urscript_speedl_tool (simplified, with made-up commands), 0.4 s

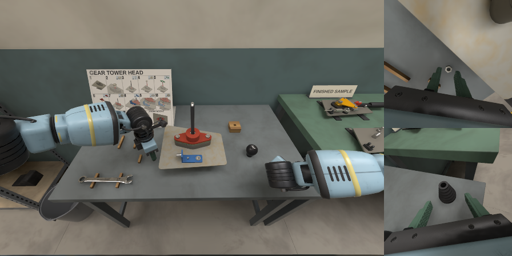R 396 523 276, 68 62 39, 50 -1 -87, 78. L -175 536 361, 1 100 1, 50 0 -87, 31. Base. Head 0 46. Camera 1336, 0 72 70, 100 0 0

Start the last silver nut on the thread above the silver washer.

right: speedl(in_tool([0.000, 0.000, 0.000, 0.00, 0.00, 0.00]), a=5)
right: rq_move(73)
left: speedl(in_tool([-0.002, 0.003, 0.025, 0.00, 0.00, 0.01]), a=5)
left: rq_move(183)
set_base([0.000, 0.000, 0.000])
set_head([0.00, 0.00])
